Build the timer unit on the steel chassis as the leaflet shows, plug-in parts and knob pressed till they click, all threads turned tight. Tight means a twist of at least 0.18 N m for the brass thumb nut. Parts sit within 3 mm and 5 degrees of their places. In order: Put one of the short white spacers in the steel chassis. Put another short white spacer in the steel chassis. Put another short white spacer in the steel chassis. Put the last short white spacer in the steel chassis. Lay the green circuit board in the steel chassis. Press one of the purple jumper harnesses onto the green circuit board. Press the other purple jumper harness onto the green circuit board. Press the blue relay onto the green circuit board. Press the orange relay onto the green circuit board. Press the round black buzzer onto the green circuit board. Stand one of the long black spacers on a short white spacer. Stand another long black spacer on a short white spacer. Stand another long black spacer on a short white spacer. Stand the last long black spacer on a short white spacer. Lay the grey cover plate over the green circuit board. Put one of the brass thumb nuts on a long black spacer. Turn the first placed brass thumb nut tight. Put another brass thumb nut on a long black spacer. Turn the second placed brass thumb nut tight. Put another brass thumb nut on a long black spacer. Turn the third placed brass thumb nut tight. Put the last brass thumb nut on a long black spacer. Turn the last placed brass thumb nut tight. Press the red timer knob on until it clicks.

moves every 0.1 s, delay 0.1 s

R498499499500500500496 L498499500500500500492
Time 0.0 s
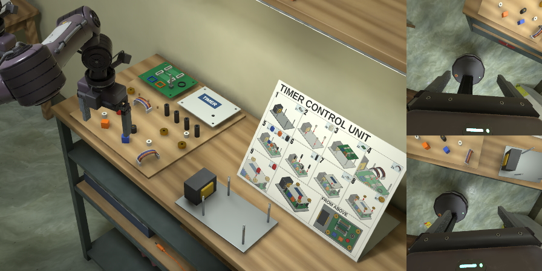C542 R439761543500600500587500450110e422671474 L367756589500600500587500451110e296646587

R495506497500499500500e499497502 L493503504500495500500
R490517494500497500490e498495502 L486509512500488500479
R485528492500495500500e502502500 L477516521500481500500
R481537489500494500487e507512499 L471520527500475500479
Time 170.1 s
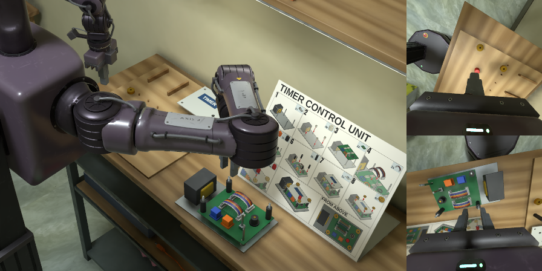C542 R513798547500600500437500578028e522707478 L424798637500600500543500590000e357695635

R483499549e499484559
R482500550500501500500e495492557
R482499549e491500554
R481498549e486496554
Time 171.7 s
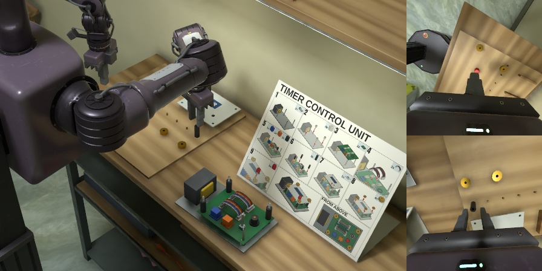C542 R493814609500600500440500580028e498713541 L423798637500600500543500590000e357695635

hold
hold
R501499497
R502500496
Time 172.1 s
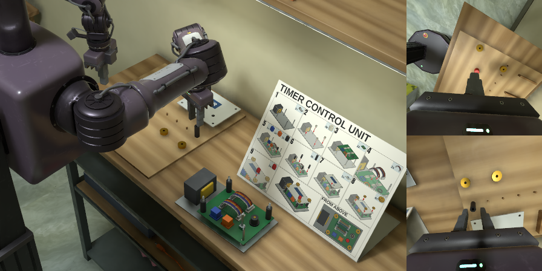C542 R493814609500600500440500580028e498713541 L423798637500600500543500590000e357695635

hold
hold
hold
R500508498
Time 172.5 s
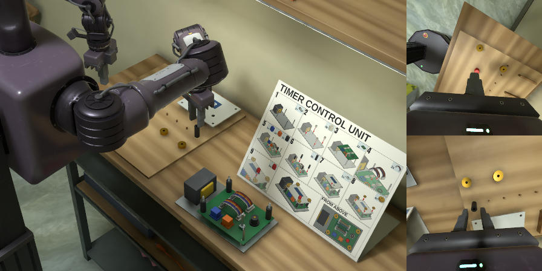C542 R493814609500600500440500580028e498713541 L423798637500600500543500590000e357695635

R500517498
R499519498
R499516499500501500471
R500510498
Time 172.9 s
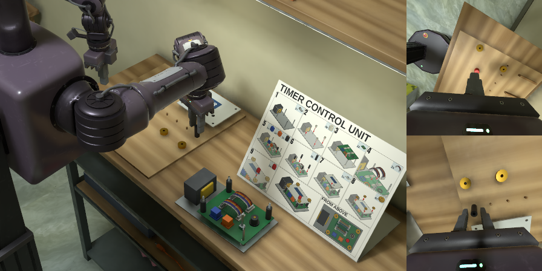C542 R493822609500600500441500581028e496718542 L423798637500600500543500590000e357695635

R501503498500500500500
hold
hold
R499499498
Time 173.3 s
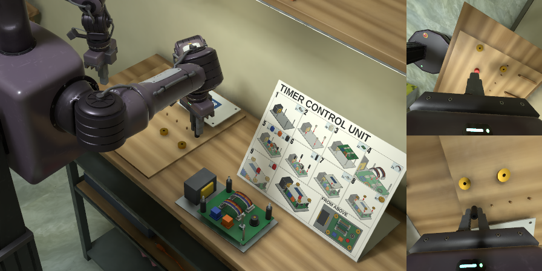C542 R494823609500600500441500581014e496718542 L423798637500600500543500590000e357695635

hold
R500499498
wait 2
R500486498
R500472496
R502462491
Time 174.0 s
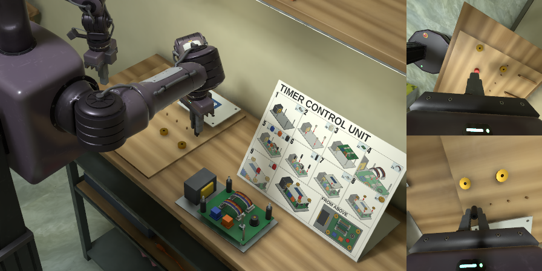C542 R493819609500600500441500581014e496717542 L423798638500600499543500590000e357695635

R504457485e515473486
R507458475e520473478
R510465465e523477471
R512476457e524484465
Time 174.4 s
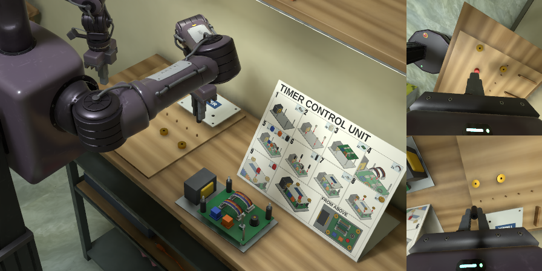C542 R496801601501600500441500581014e505705534 L423798637500600499543500590000e357695635

R513486453e523490461
R514494450e521495458
R515497450e518497457
R514500450e515499456
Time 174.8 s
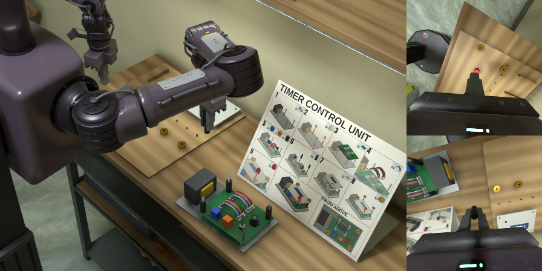C542 R502795580500600500441500581014e516700515 L423798637500600499543500590000e357695635

R514500451e512500455
R514500451e509500453
R515500451e505500454
R514500450
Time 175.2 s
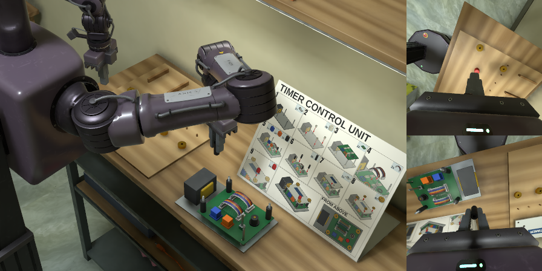C542 R508796558500600500441500581014e521699493 L423798637500600500543500590000e357695635

R514499450
R514499451
R514500451
R514500451
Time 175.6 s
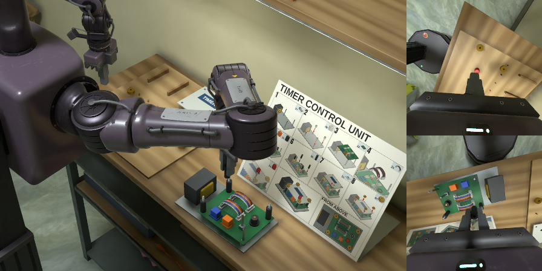C542 R515796533500600500441500581014e518702464 L424798637500600500543500590000e357695635

R514499451
R513499452
R512500455
R510501464
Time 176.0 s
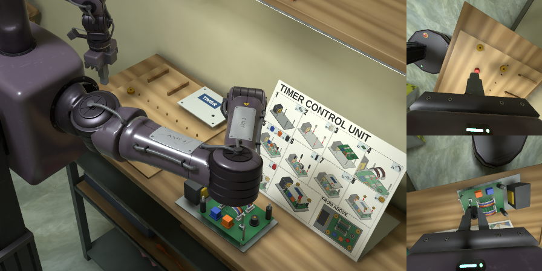C542 R521796512500600500441500581014e508709442 L424798637500600500543500590000e357695635

R507502473
R503505485
R501506496
R499504500
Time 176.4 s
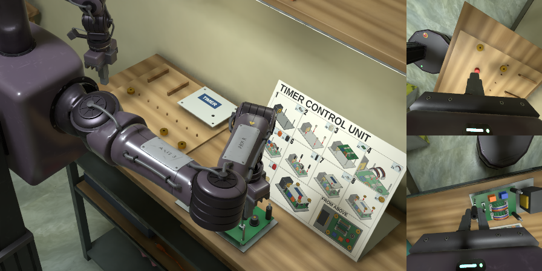C542 R523798505500600500441500581014e504711437 L424798637500600500543500590000e357695635

hold
hold
hold
hold
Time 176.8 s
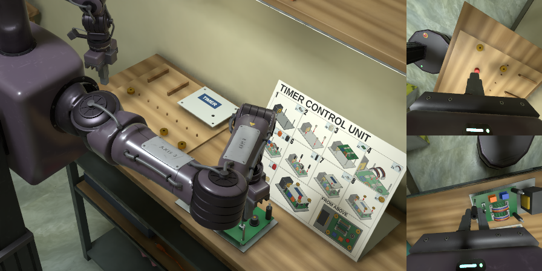C542 R523798505500600500441500581014e504711437 L424798637500600500543500590000e357695635

hold
R498499502
hold
hold
hold
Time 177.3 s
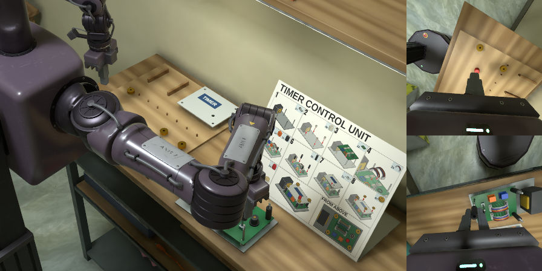C542 R523798505500600500441500581014e504711437 L424798637500600500543500590000e357695635

R499508500
R500517500
R500519500
R499516500
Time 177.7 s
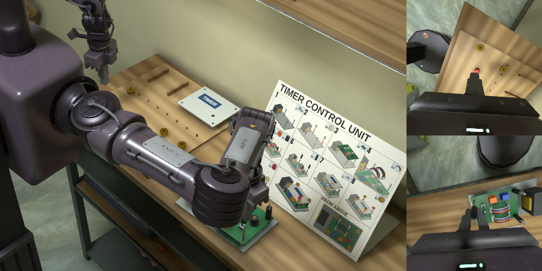C542 R523802506500600500441500581014e505711438 L424798637500600500543500590000e357695635

R499513499
R499511499
R498507499
hold
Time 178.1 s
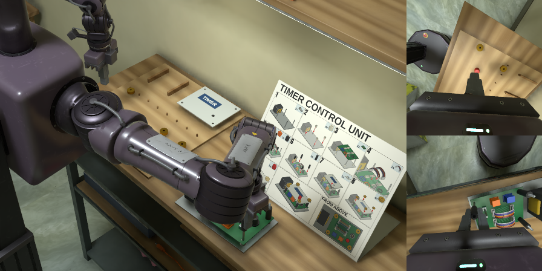C542 R523809506500600500441500581014e506711440 L424798637500600500543500590000e357695635

hold
hold
R499509500
R499518500
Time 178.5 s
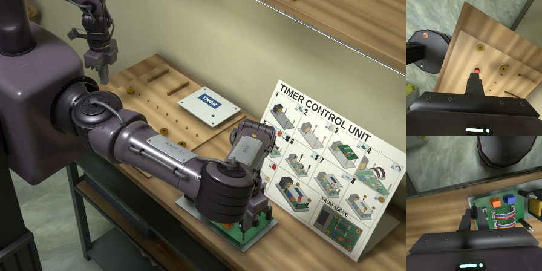C542 R523811505500600500441500581014e507711441 L424798637500600500543500590000e357695635

R499520500
R499516500500500500510
R499509500500500500507
hold
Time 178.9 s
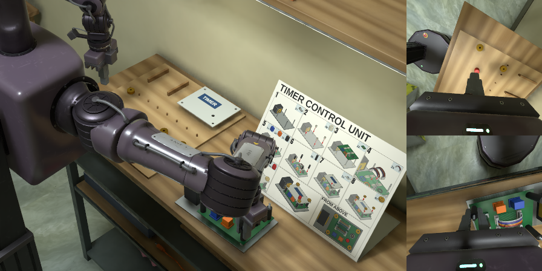C542 R523818506500600499441500581014e509711444 L424798637500600500543500590000e357695635

R499500500
hold
hold
hold
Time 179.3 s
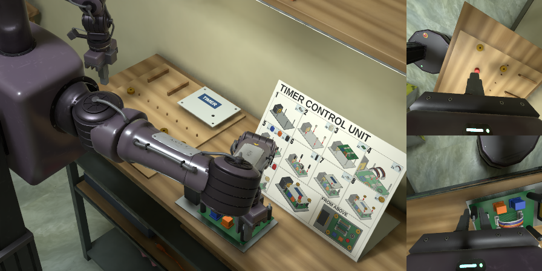C542 R523819506500600499441500581021e509711444 L424798637500600500543500590000e357695635

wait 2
R499486499 L503489501500489501500
R499472499 L507481503501477502500
R499461500 L514484505501467502500
R498456504500503500500 L520492506500459503500
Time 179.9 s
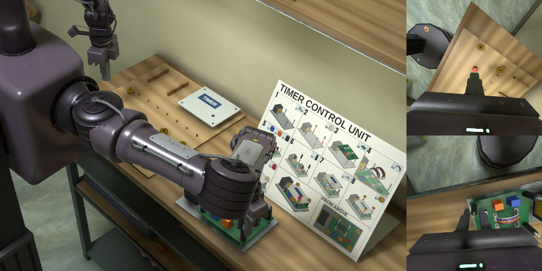C542 R523811506500600500441500581021e506711440 L426793638499600500520500598000e361694635

R498466520499516501500 L523497507499456504500
R497481538498530503496 L524500508499455504500
R496492548498536504500 L524501508499455503500e531506498
R495497551499537504494 L523500507498455503500e529500496
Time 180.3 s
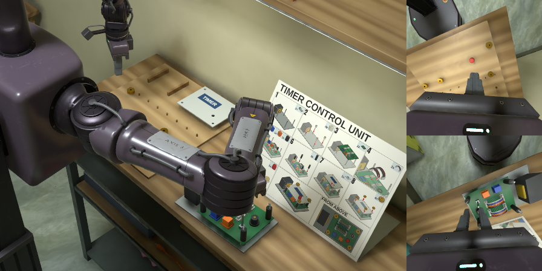C542 R523798517497600499468500595021e514707452 L437792641494600496454501589000e374697635

R494498551500538504500 L523499506498455502500e529502495
R493498551501538504500 L524498506498455502500e526506495
R494499551502537504500 L524499506497455501500e524507495
R495499552502537504496 L525499507497455501500e523505494
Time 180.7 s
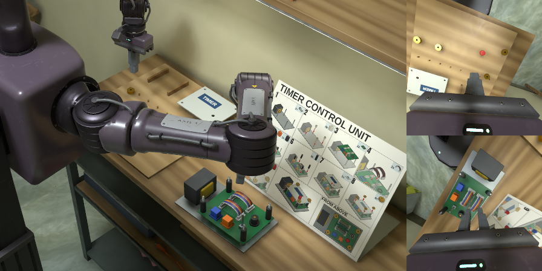C542 R521798537491600501518500598015e520706467 L447792644495599489412500547000e383697633

R496499552502538504500 L525499507497455500500e519509495
R497499552503538503500 L525499507497455500500
R496498552503538502500 L525500507497455499500
R496498552503537502497 L525501507497455498500
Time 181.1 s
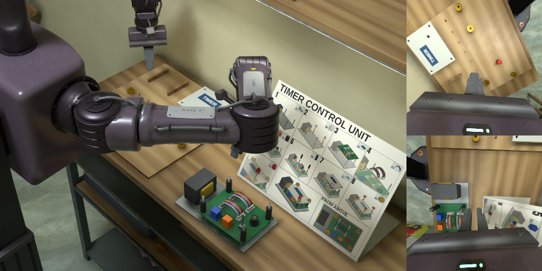C542 R520798564489599512574500567011e522708487 L461792648505598483404500471000e390703632

R497498552504537502500 L526501508497455498500
R498499552505538501500 L526503509498456498500
R498499551505538501500 L525505509498455497500
R498499551505537500500 L524508509499455496500
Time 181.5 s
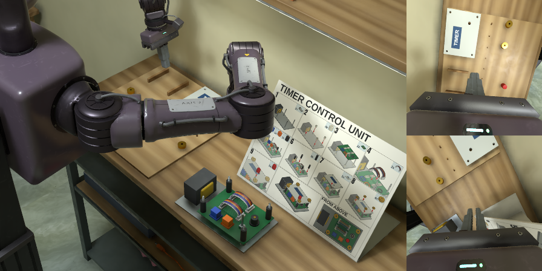C542 R520798585495598521597500523007e521712498 L471793651517598486438500421000e392708631

R499500551504537499500 L522511509499455496500
R499503550504537499493 L520514508499455497500
R499510547504536498500 L516518508500455497500e510516492
R500517540504534498500 L511521506501455496500e509518493
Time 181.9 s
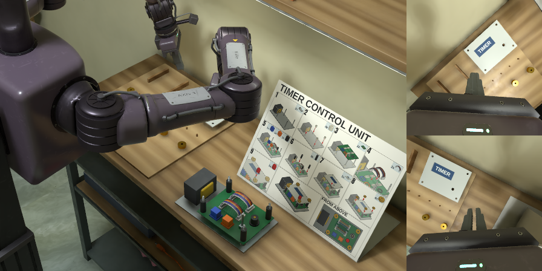C542 R519799611511596526592500460007e512718523 L483799656527596503512499401000e395718629

R500521526503529498500 L506522504502456497500e511519491
R501520512502522498500 L502520502502461497500
R501513502502511498500 L501511500502477498500
R500503498501503499500 L499503499501492499500
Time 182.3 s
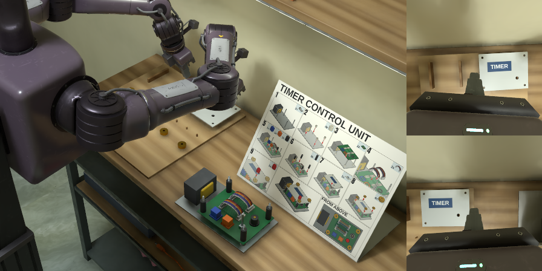C542 R520808621522595522571500429000e504723533 L486808658525595520563500423000e398724627

R500499497 L499499498
hold
hold
hold
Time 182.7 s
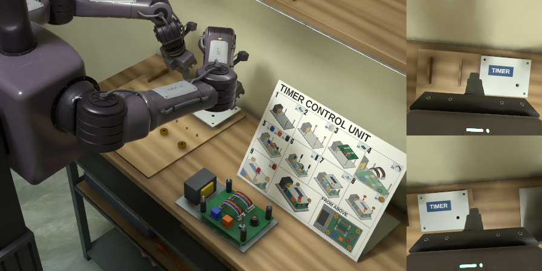C542 R520809621524595522568500427000e504724533 L486809658524594523569500427000e398725627

hold
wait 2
R500499498
R500499497 L498498499
hold
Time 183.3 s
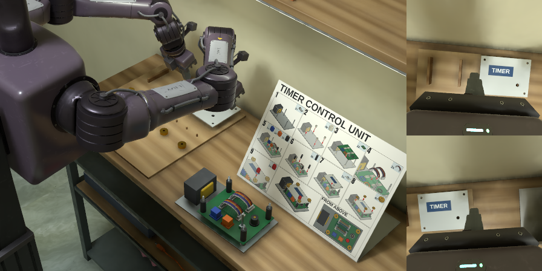C542 R520809621524595522569500427000e504724533 L486809658524594522569500427000e398725627

L499499498
hold
hold
R499506499 L499505498
R499513500 L500512498
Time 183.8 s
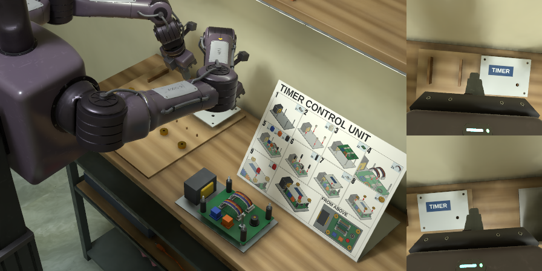C542 R520809620524595522569500427000e504724533 L486809658524594522569500427000e398725627

R499518501 L500518498500500501500
R499520501 L500520497
R499520500e489508508 L500520497
R499518499e490506507 L500518498
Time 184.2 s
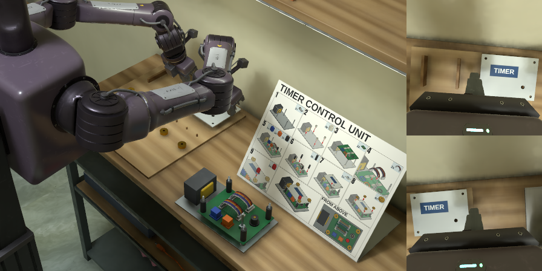C542 R520816621524595522569500427000e501728535 L486816658523595522568500427000e400728625

R499514498 L498514499
R499510498 L499510498
R497505501 L501505497
R494501503 L503501494
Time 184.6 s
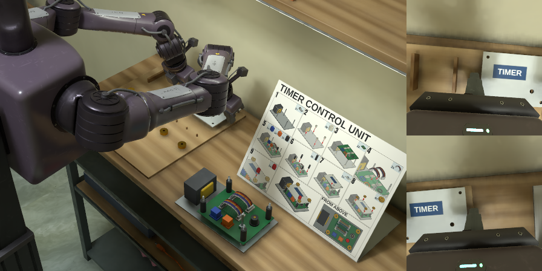C542 R520823622524595522569500427000e499730536 L486823657523595522569500427000e402732622

R494499503 L503498494
R495499502 L503498494
R496499502
L503499495
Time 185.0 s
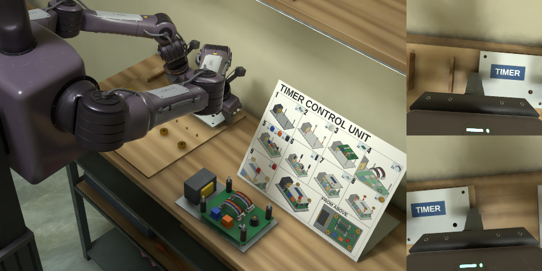C542 R519824623524595522568499427000e497731538 L487824656523595523569501428000e403732621

L503499495499500499500
R495499501
hold
R495497501 L502497495
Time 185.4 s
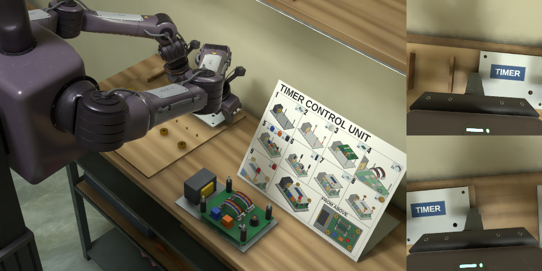C542 R519824623525595521568499427000e496731538 L488824656523595523569501428000e404732621

R495488501 L502487495
R496476502 L502476495
R495466501 L501467494
R495462501 L502462494e499481506
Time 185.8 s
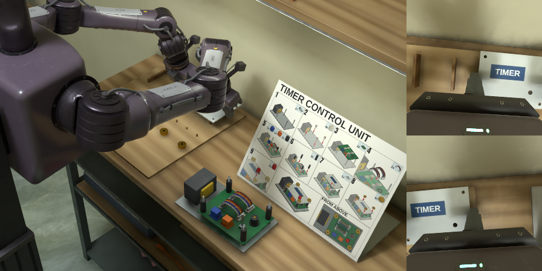C542 R519818623525595521568499427000e498728537 L488818656523595523569501428000e402730623

R495466501 L502466495
R496473502 L503473495
R496484502 L503485496
L502494496
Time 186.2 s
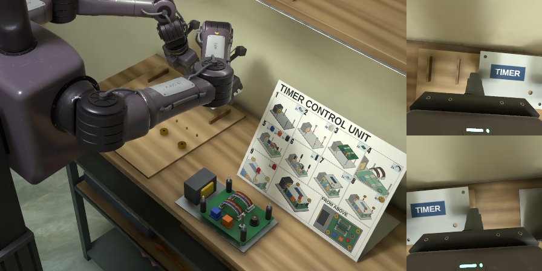C542 R519805623525595521568499427000e502722535 L488805656523595523569501428000e400723626

hold
L502497495
hold
B496495501
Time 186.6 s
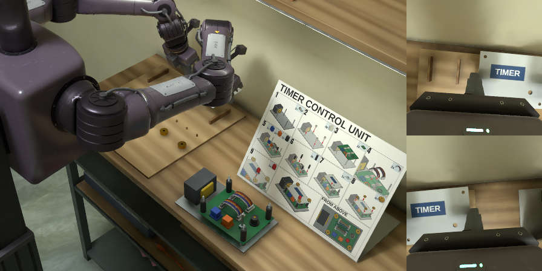C542 R519805623524595521568499427000e502722535 L487805656523595523569501428000e400723626

B488485503
B479474506
B472466509
B467459510
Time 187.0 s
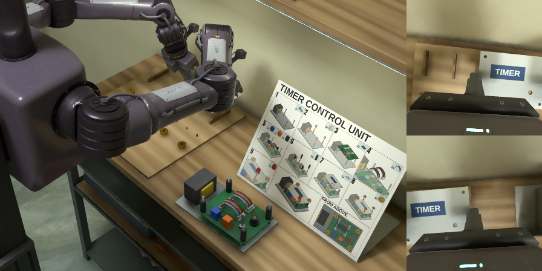C542 R519805615524595521569498428000e503722529 L487805648522595523570501429000e400723619

B464454511
B462452511
B463453512
B465457511
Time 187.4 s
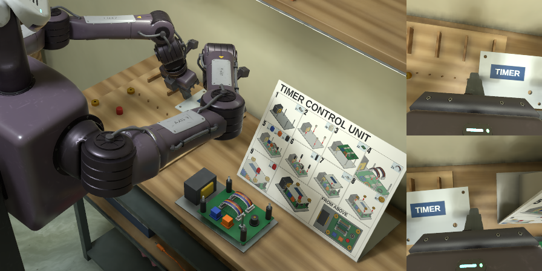C542 R520805590523595523572499431000e508722502 L487805621521595524573501432000e401723587

B469462510
B475468508
B482476506
B489487503
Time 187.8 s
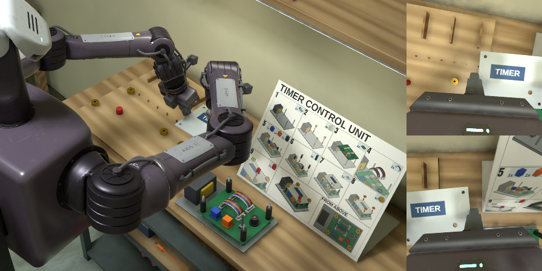C542 R521805575523595524574499432000e510722489 L487804606521595525575501434000e402723572

hold
hold
hold
hold
